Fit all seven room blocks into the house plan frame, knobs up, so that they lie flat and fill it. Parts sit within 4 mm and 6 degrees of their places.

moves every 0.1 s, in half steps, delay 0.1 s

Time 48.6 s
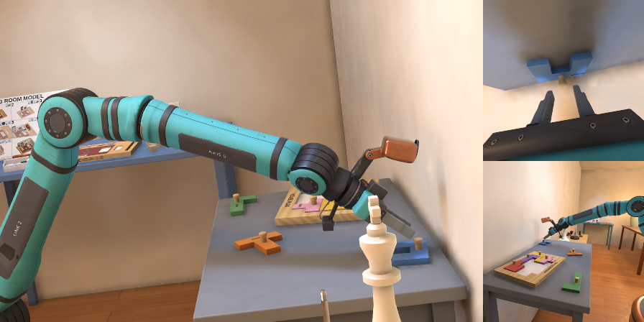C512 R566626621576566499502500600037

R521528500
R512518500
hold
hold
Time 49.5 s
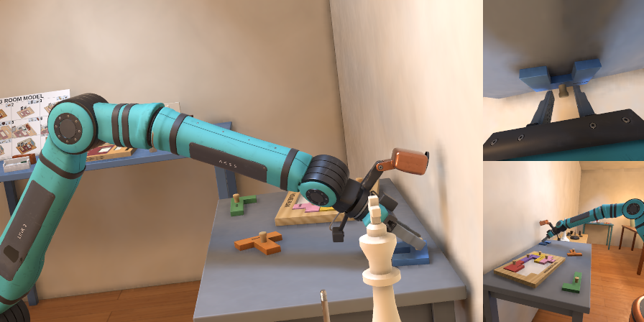C512 R571633621576566499501500600037

hold
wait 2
R499492502
R498478503
R495454518
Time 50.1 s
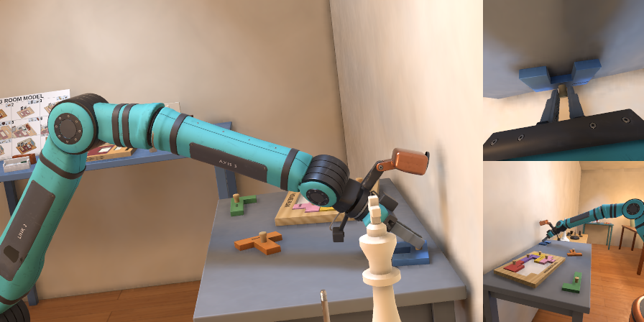C512 R571633621575566499501500600017

R488428541
R481420574
R476432608
R470456630
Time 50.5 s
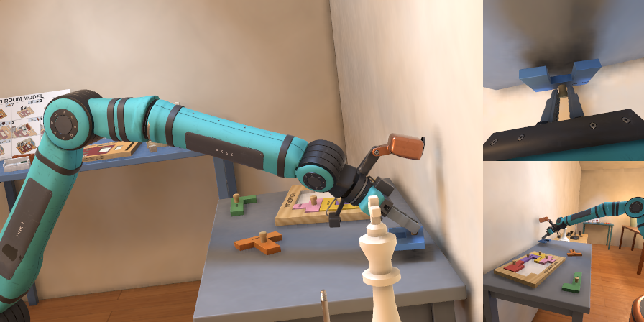C512 R570626625575566499501500600017

R468480643
R467490644
R467496647
R467498647
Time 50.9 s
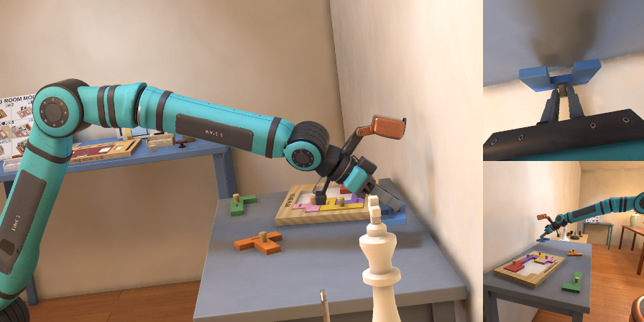C512 R565618647576565499502500600017

R467500647
R466500646
R466500646500502500500
R466500646
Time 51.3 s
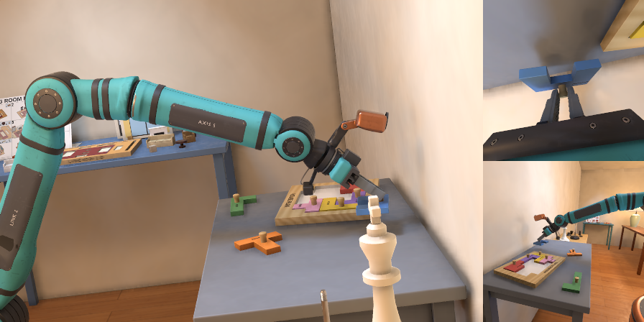C512 R561618668576565499502500600017

R466498646
R466498646
R467500647
R467500647
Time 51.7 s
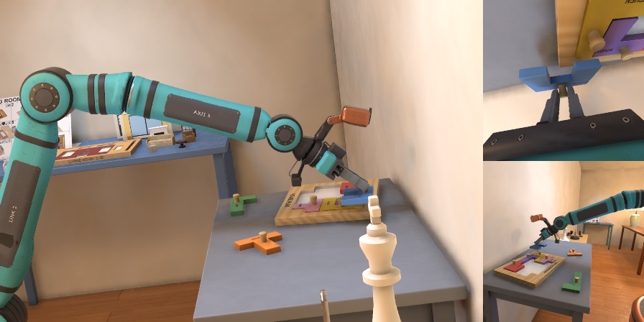C512 R555618694576565498503500600017

R467500647
R466500646
R466500646
R466500646
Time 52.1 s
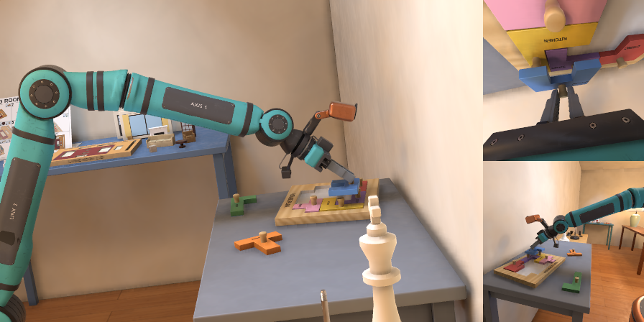C512 R551618717576565498503500600017

R467498644
R469500636
R471504619
R478516591
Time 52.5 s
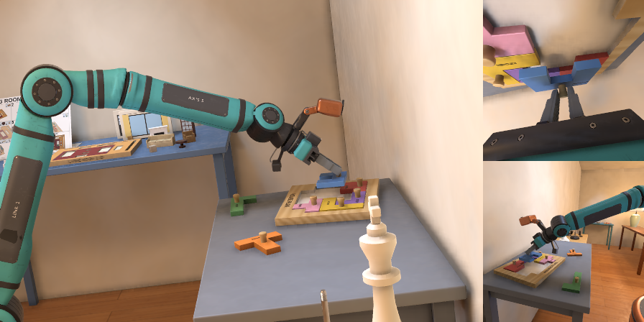C512 R546618738576566497503500600017

R485530558502500501500
R492536530
R496532511
R496520502
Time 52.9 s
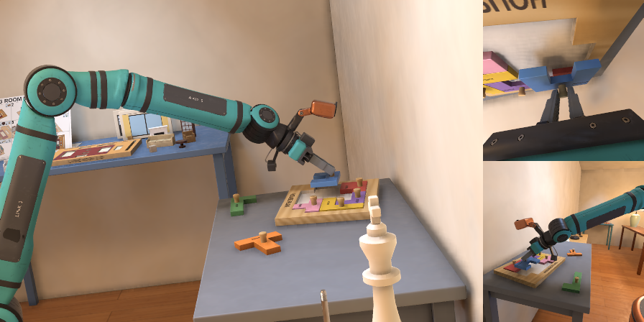C512 R543622752575566498503500600017

hold
hold
hold
hold
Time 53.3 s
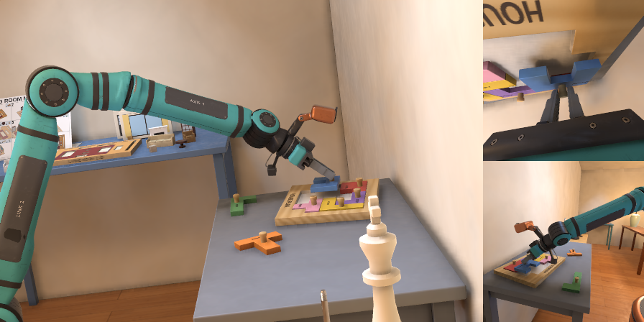C512 R543624753575566498503500600017

hold
hold
R499500497
R500500496
hold
hold
R497498498
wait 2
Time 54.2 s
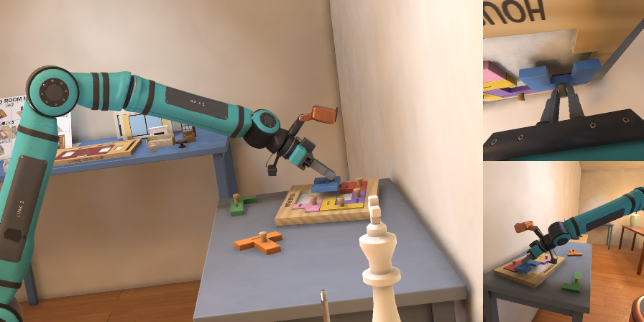C512 R543625752575566498503500600017

R498502499
R498504499
R498512499
R497520498
R498524499
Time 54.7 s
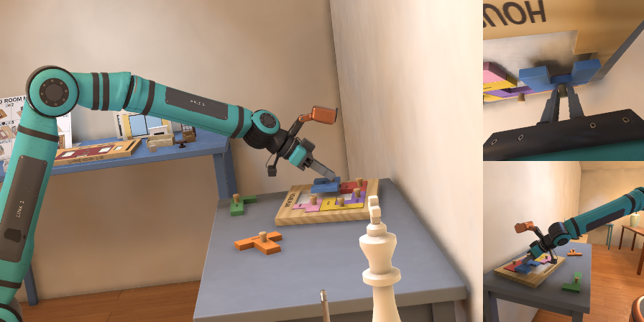C512 R543625752575566498503500600017

R498524499
R500518500
hold
hold
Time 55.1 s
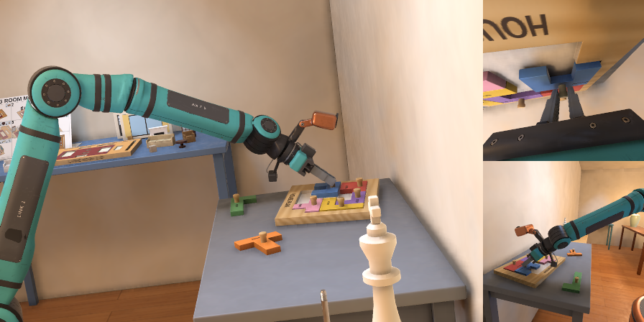C512 R543629752575566498503500600017

hold
hold
R498500499501500498521
hold
hold
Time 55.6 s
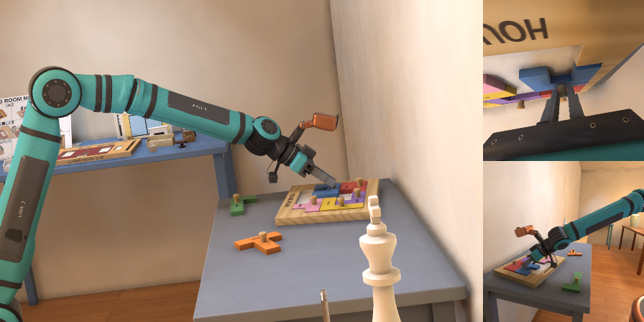C512 R543629752575566498503500600020

hold
R496494500
R488482500
R469470503499496502500
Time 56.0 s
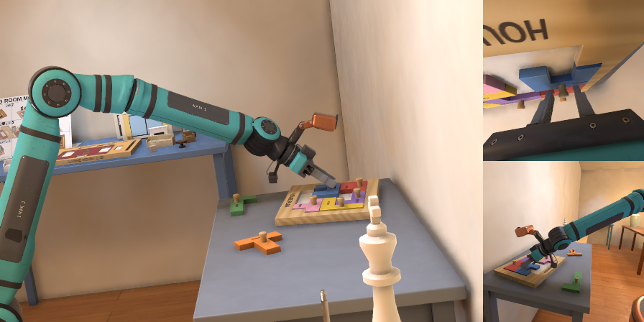C512 R543629753576565498503499600038

R438458504499488502500
R405458506500480504500
R376472508499470506500
R358486511500466509500
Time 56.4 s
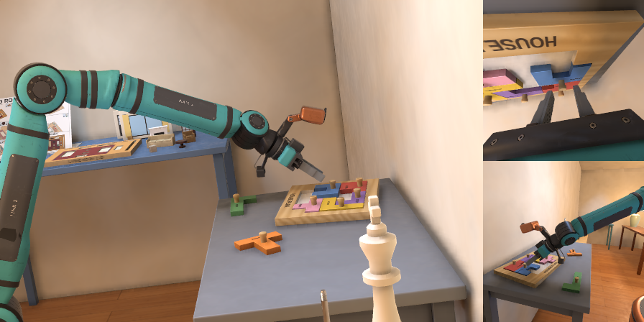C512 R535624753575566501498500600038

R350496514500462509500
R345500514500462509500
R344502513499460511500
R344504513497460510500
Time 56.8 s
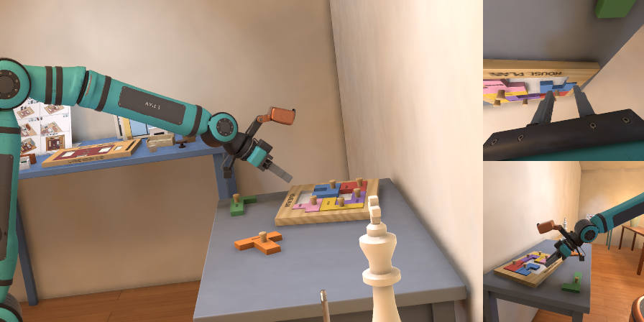C512 R510622755570570517476500597038

R343506514497460510500
R347508515497460510500
R355508512497462510500
R381508511498470508500
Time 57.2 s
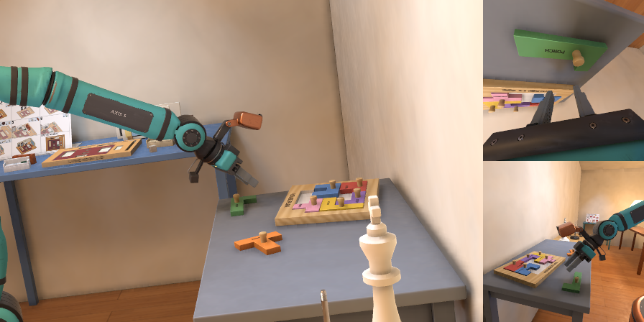C512 R485623758561573529456501590038

R415506507499478506500
R450504504
hold
hold
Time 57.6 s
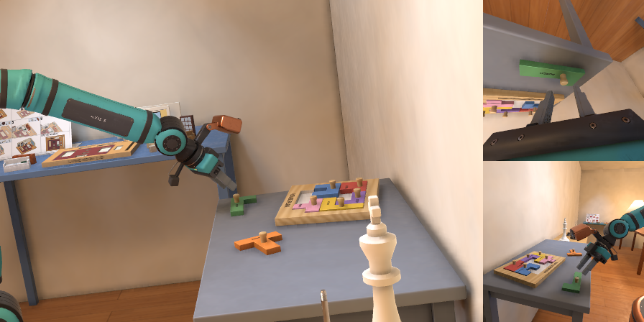C512 R472624759556575535446500584038

R496500500
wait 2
R501506503500498500500
R506514506
R513526510
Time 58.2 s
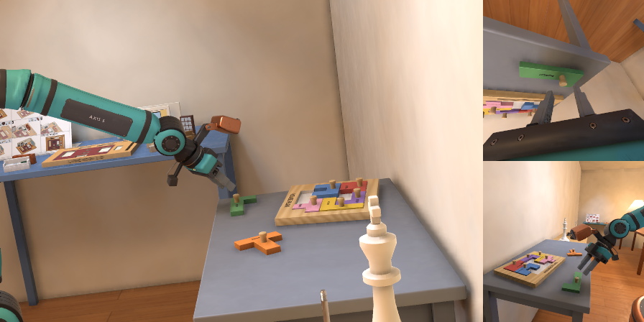C512 R472624759555576536445500584038

R518536513
R522540515
R520538514
R515528511
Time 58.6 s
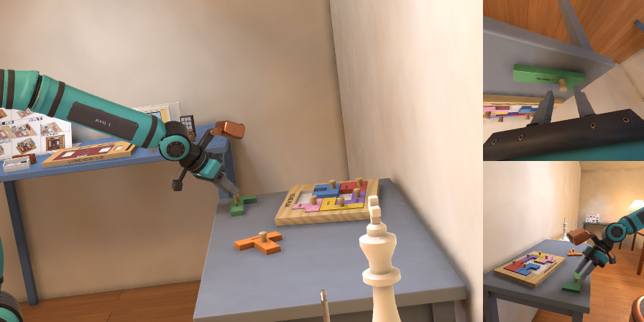C512 R474629761555576536445500583038

R509520508
hold
hold
hold
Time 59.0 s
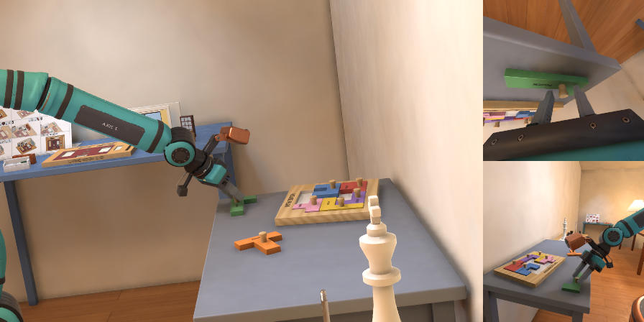C512 R477633762555576536445500583038

hold
R498502499500500500462
hold
hold
hold
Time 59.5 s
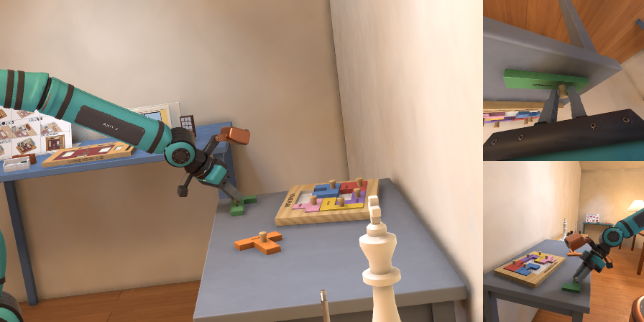C512 R477633762555576536445500583017

R498492499
R500480500
R514456496
R535432487500504500500
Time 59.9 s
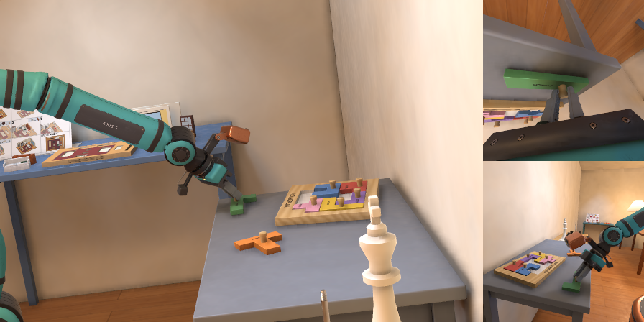C512 R477631762554576536445500583016

R566422477500508500500
R598432468501512498500
R620456462501516498500
R634480459501516498500
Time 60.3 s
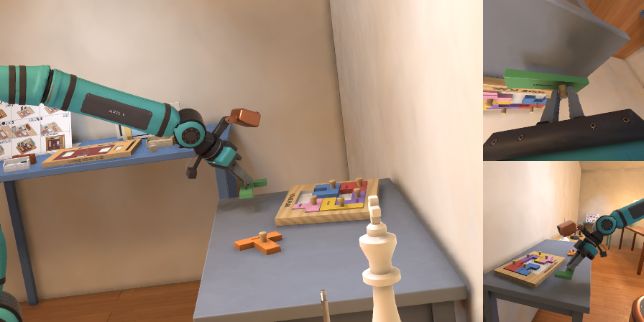C512 R485621759555576534448500585016

R637492458499518497500
R637498458498518499500
R628502460498516499500
R612506465500514500500
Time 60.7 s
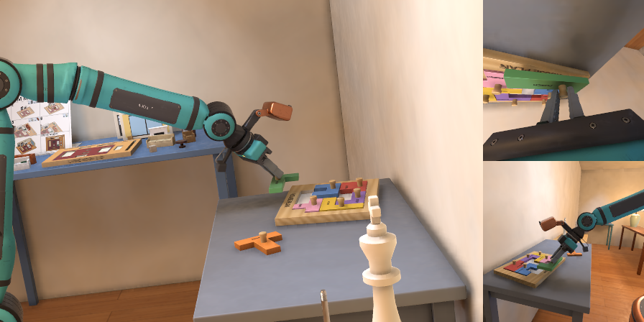C512 R507619753558576529456500590016

R582516473501510498500
R550528485
R523534492499504497500
R507530495
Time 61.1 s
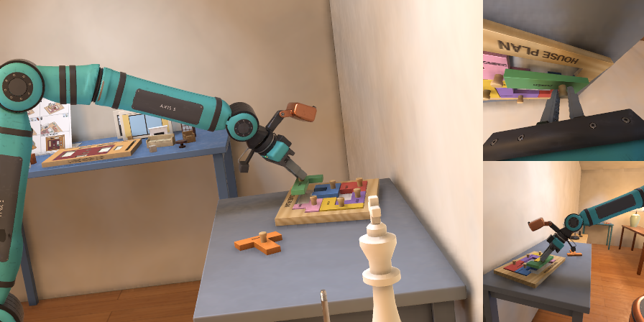C512 R523621748560576526461499592016

R501520498
hold
R498504499
hold
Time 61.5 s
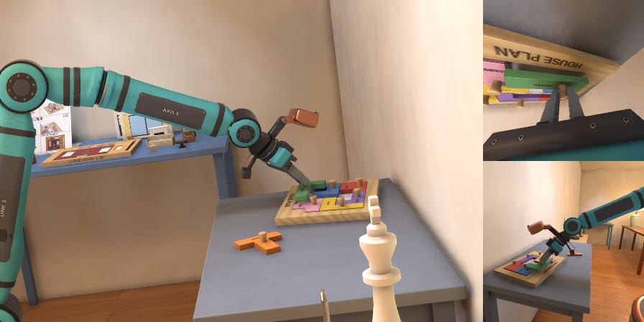C512 R523625748561576525462500593016

hold
R498502499
R498504499
R498512499
R498520499
R498524499
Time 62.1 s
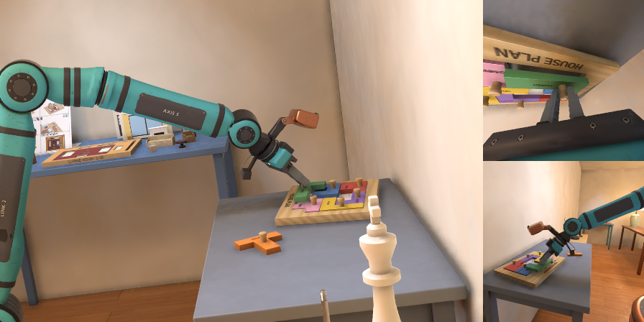C512 R523625748561576525462500593016

R498524499
R498518499
R498512499
hold
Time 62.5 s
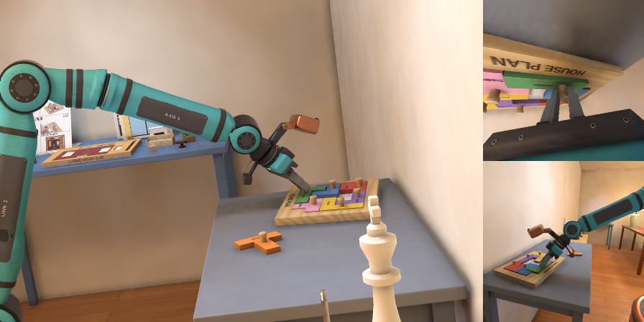C512 R523629748561576525462500593016

hold
hold
R497500501500502500521
hold
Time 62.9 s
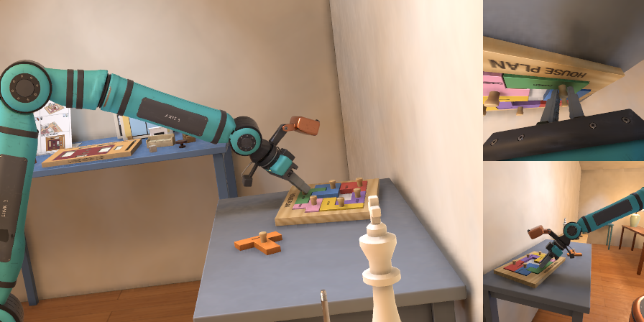C512 R523630748561576525462500593016

hold
hold
R498498499
R495488497
R488476489500498500500
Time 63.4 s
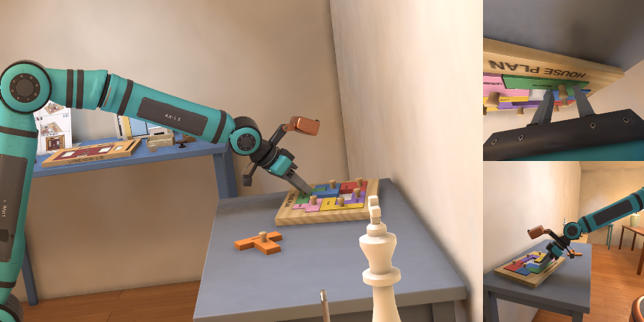C512 R523630748561576524463500593037

R476462466501492498500
R462456437500486500500
R453464404500480500500
R450476382500474500500
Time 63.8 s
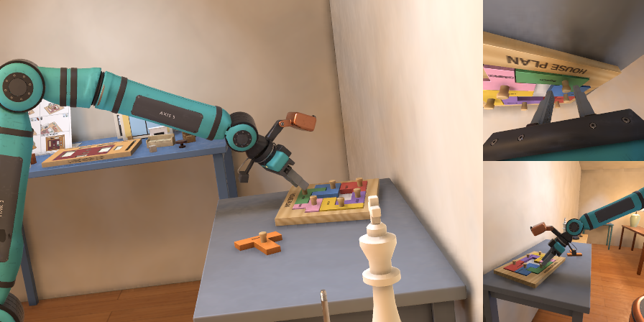C512 R520625744560575526460500592037

R449492367500470500500
R449496363501468498500
R447500362500468500500
R448500360500468500500
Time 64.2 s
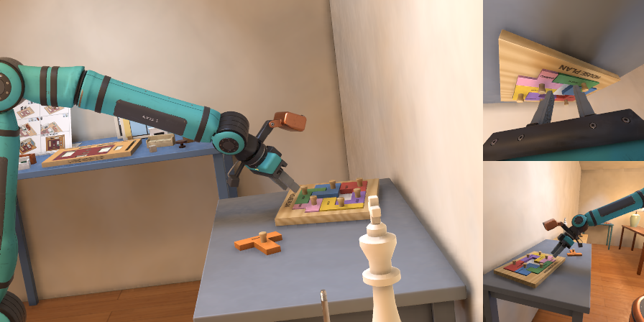C512 R513622727556575534449500586037

R448500360500468500500
R448500360500468500500
R446500359500468500500
R446502359499468502500
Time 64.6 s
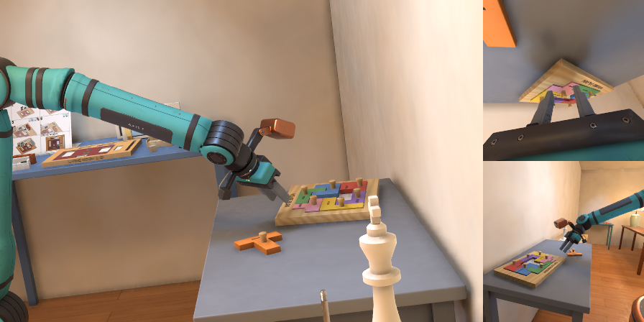C512 R504622702549575545433500574037

R446504359499468502500
R448506360499468502500
R449510367499470502500
R453512379499472502500
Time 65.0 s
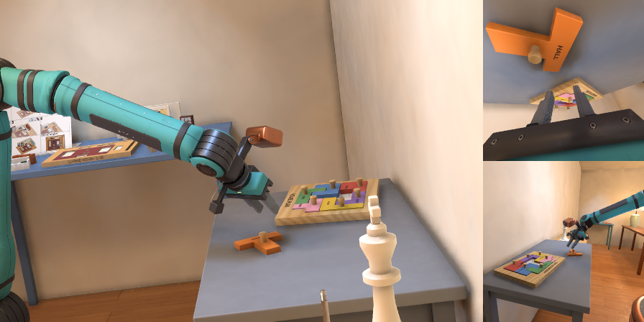C512 R496622680541575553421500561037

R464510409499478502500
R476506441499486502500
R487504470
hold
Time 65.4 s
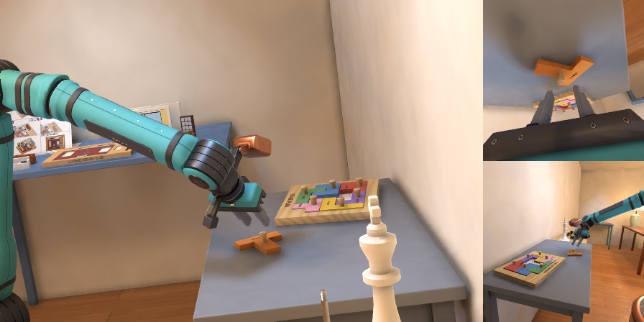C512 R490624664534575558413500550037

hold
hold
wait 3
R499500502
hold
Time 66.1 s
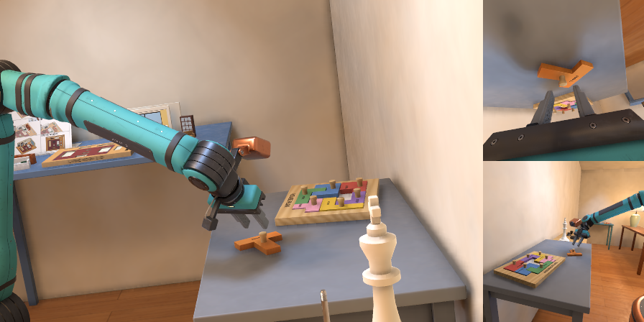C512 R489624662532575558413500549037

R498500503
hold
R499500502
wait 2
R500506504500498500500
R504514509
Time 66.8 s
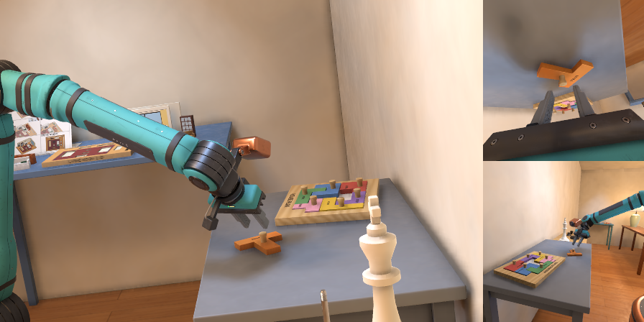C512 R489624662532575558413500549037

R507526516
R511536522
R511540525
R511538525
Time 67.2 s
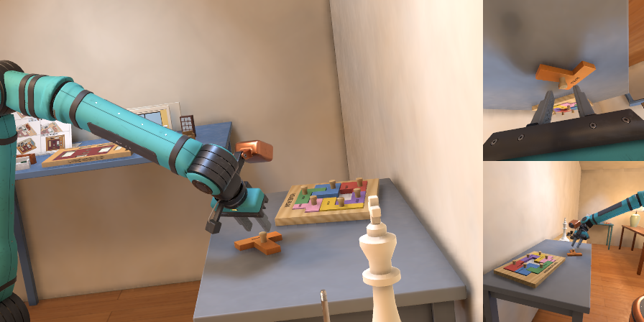C512 R490627664532575558412500548037

R508530518
R505520512
hold
hold
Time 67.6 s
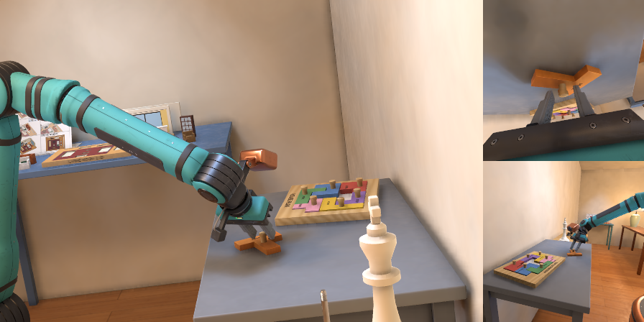C512 R492632667532575558412500548037

hold
R499500502
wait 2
R497500501498500499463
hold
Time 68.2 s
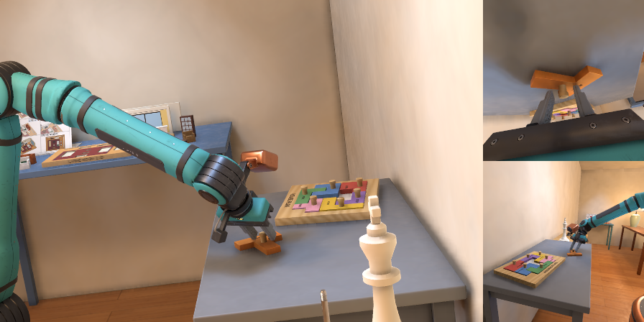C512 R492633667532575558412500548037

hold
hold
R499492502
R499478502
R505452507500506500500
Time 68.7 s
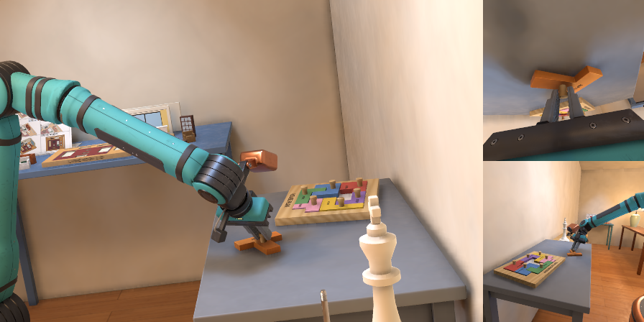C512 R492633667532575557412500548016

R512426519500516500500
R525420533500528500500
R533436547501540498500
R540462555501546498500
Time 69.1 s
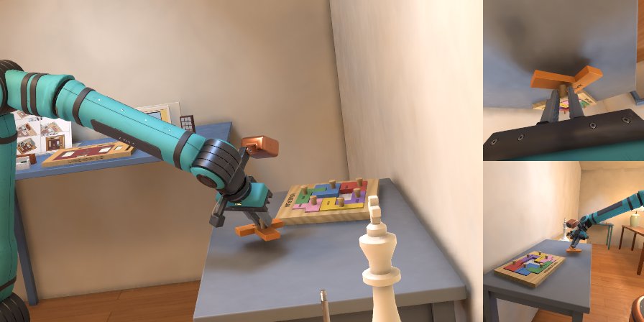C512 R494623670535576555416500554016

R543482559501552498500
R544492560501554498500
R544498560501554498500
R543498559499554497500
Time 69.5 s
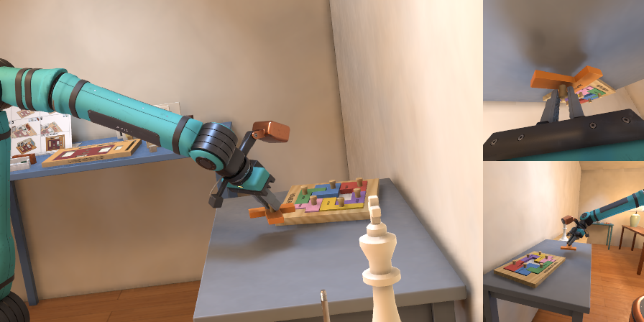C512 R500619677547576546430499572016

R543498559499554497500
R543500559498554499500
R543502559498554499500
R541502558498552499500
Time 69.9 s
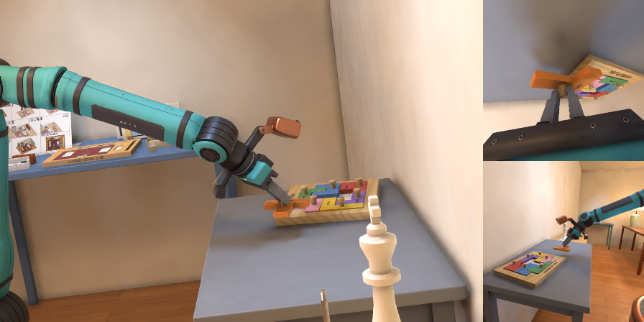C512 R508619687559576528458500591016

R539500557501552498500
R536498555501550498500
R535498552501548498500
R535498552499548497500
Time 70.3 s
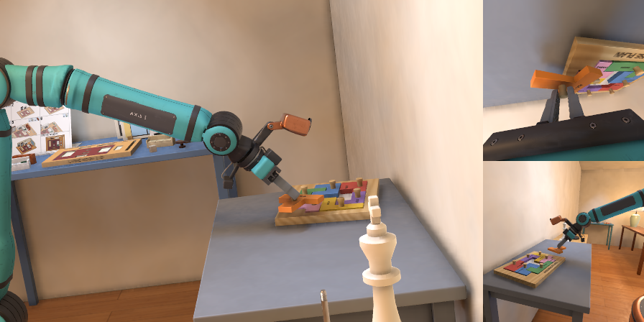C512 R515619696564576509486500599016

R537498553499548497500
R536500555499552497500
R537498556499554497500
R537498556501554498500
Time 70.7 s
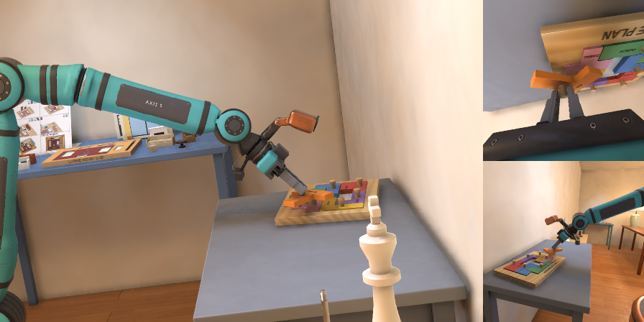C512 R521619705565576492512500599016

R537498556501554498500
R536498557501554498500
R535498556498554499500
R534498558498554499500
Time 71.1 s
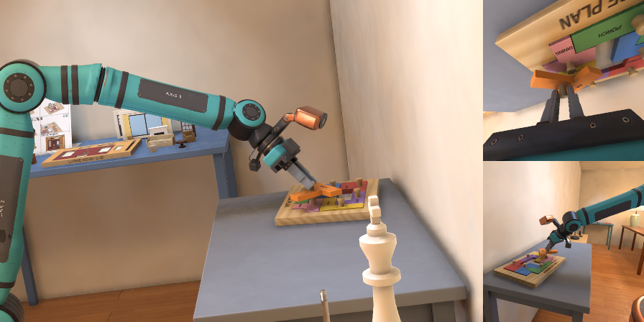C512 R527619714560575474541499591016

R534500558498554499500
R533500560500554500500
R532500557500554500500
R531500559500552500500
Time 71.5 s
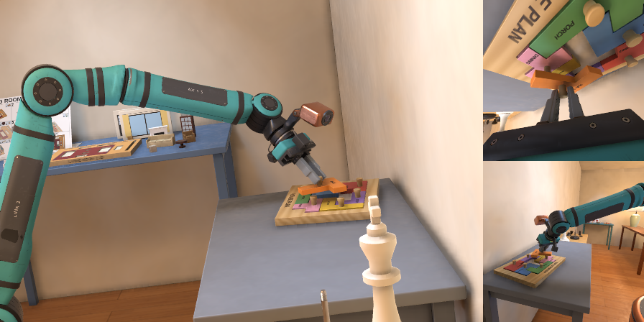C512 R533619723550575457566500575016

R528504552500548500500
R524508548500542500500
R516522532500530500500
R510534519
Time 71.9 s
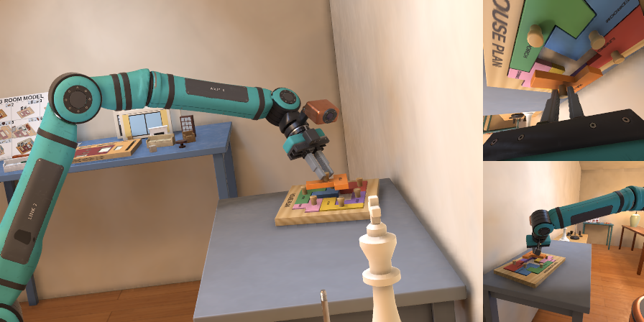C512 R538619732536575445584499554016

R503536506500508500500
R500528500
R498516499
hold
